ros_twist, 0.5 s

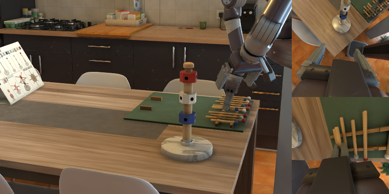R 207 -360 826, 30 8 -95, -56 -79 -24, 11. L 453 179 1099, 5 -62 -79, -100 -8 0, 94. Base. Camera 1072 1366 1445, -26 -92 -29, -96 27 -1

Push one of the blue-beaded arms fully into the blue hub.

right_twist: {linear: {x: 0.138, y: 0.226, z: 0.038}, angular: {x: 0.50, y: -0.38, z: -0.02}}
right_gripper: {position: 0.000}
left_twist: {linear: {x: 0.001, y: 0.000, z: 0.000}, angular: {x: 0.00, y: 0.00, z: 0.00}}
left_gripper: {position: 0.094}
cmd_vel: {linear: {x: 0.000, y: 0.000}, angular: {z: 0.000}}
